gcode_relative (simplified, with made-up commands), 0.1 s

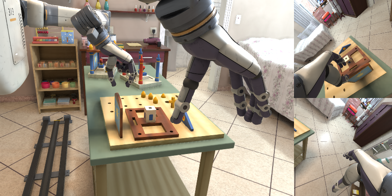R 484 -419 286, 0 0 -100, 100 0 0, 96, tips 15 -12 123, 21 106 124, 4 106 125, -13 107 122, -28 104 102. L 416 40 185, 0 0 -100, -100 7 0, 31, tips 15 -24 124, 24 -70 126, 7 -70 125, -10 -40 66, -21 -39 59. Base. Camera 294 -704 439, 26 89 -38, 96 -26 5

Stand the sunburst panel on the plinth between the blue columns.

T2 G91 G1 X-1.4 Y-3.0 Z-6.6 A0.0 B0.0 C0.0 S30.7
